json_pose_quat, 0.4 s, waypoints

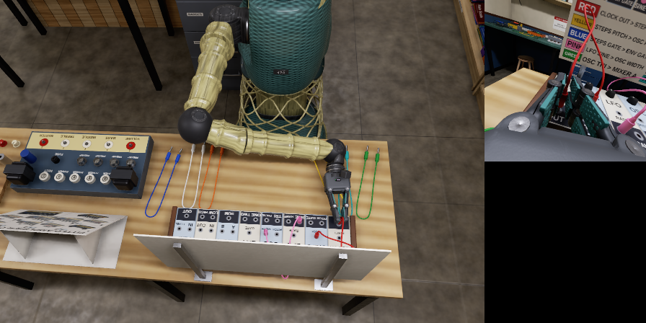R 792 217 941, 98 10 -15, 10 -99 -1, 12. Base. Camera 1233 18 2160, -46 -10 -88, -8 99 -7
{"arm": {"position": [0.792, 0.217, 0.941], "rotation": [0.036, -0.757, -0.036, -0.652], "gripper": 0.012}, "base": [0.000, 0.000, 0.000]}

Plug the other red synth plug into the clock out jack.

{"arm": {"position": [0.793, 0.216, 0.928], "rotation": [0.033, -0.758, -0.037, -0.650], "gripper": 0.000}}
